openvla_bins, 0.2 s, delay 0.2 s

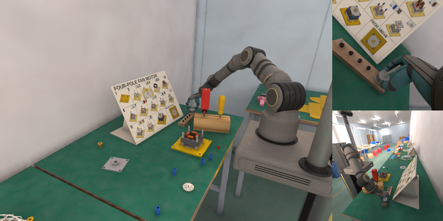R 162 -8 1355, -5 95 32, -88 -20 43, 25, tips 13 21 104, 20 59 105, 5 59 105. Base. Camera 577, 1 -92 -40

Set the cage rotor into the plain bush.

117 106 104 128 121 125 33 129 129 128 128 128 128 128 128 128 128 128 128
